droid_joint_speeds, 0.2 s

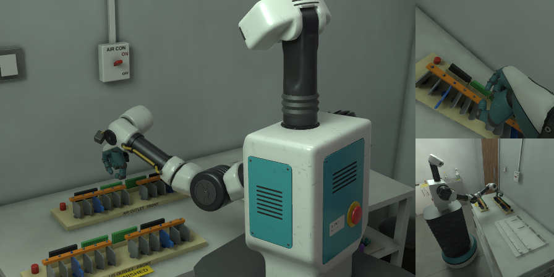R joints 57 -12 57 -19 -74 17, 711 -146 99, 0 -2 -100, 98 -19 0, 11, tips 18 28 106, 17 66 108, 6 43 74, -10 41 65, -22 39 59. Torso joints 278. Base. Camera -525 884 822, 61 -71 -35, -75 -66 2

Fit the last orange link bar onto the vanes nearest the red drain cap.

[-0.35, 0.27, 1.26, 0.69, -0.75, -0.97, 0.88, 0.000, 0.000, 0.000, 0.000, 0.000, 0.000, 0.000, 0.000, 0.000, 0.000, 0.000, 0.000, 0.000, 0.000, 0.000, 0.000, 0.000, 0.000, 0.00]
